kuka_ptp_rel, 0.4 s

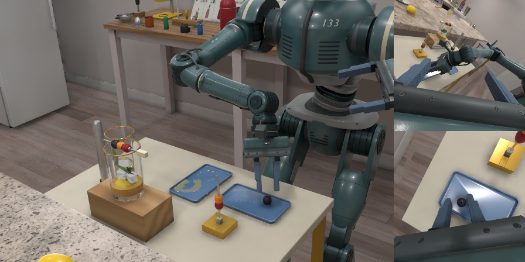R joints 77 12 -92 94 -126 66 50, 491 85 54, 40 31 -86, 62 -78 1, 31. L joints 0 31 36 143 -79 80 1, 338 209 278, 53 -82 -20, -74 -57 37, 110. Torso joints 392. Base. Camera 1349 583 695, -69 -57 -44, -62 78 -6

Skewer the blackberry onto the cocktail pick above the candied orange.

R: PTP_REL {A1 -2.44, A2 -0.22, A3 -1.45, A4 -1.55, A5 -2.55, A6 -2.20, A7 0.17}
